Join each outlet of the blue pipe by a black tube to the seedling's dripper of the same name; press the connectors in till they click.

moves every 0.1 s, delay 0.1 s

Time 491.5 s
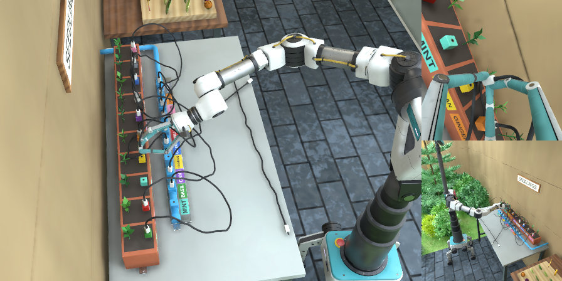C551 R441827507414540470451447569012t500488698i490507693m486503698e576782579

R511511496
R507512500499500499500
R504509504
R501506510
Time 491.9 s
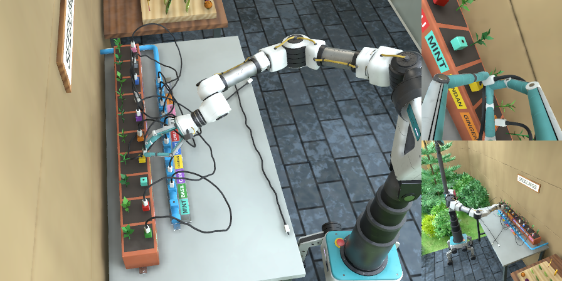C551 R444830506414541469450449570012t500488698i490507693m486503698e578784581

R500504513
R499504515
R498505515
R498504515
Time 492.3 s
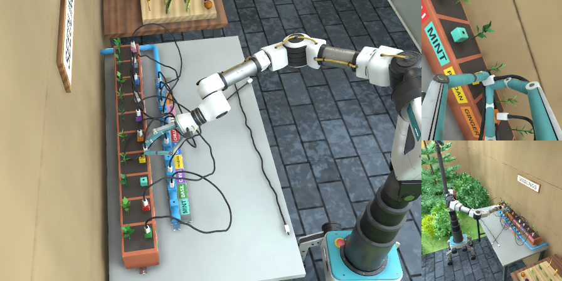C551 R444832510414541469450450570012t500488698i490507693m487503698e579784582

R497502516
R497501517
R496501518
R497500516
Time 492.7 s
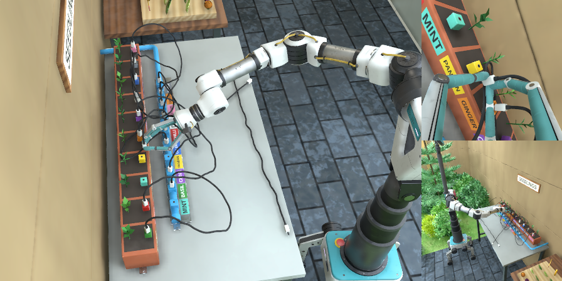C551 R443834515415541469450450570012t500488698i490507693m487503698e579782584

R497499514
R500499508
hold
hold
